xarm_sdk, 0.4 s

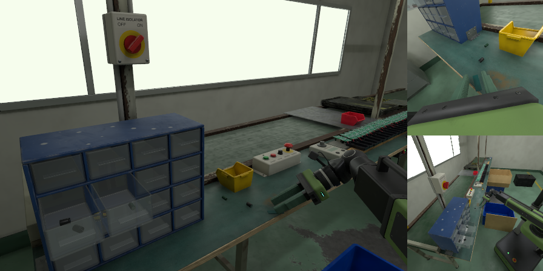R 288 -622 28, 80 11 -58, 13 -99 0, 35. Camera 401 89 493, 16 -93 -33, -99 -17 0
arm.set_servo_cartesian([287.7, -622.1, 27.7, -179.8, -54.2, 7.3])
arm.set_gripper_position(271)

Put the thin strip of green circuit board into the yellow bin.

arm.set_servo_cartesian([296.1, -621.1, 18.8, -179.8, -51.4, 7.2])
arm.set_gripper_position(236)
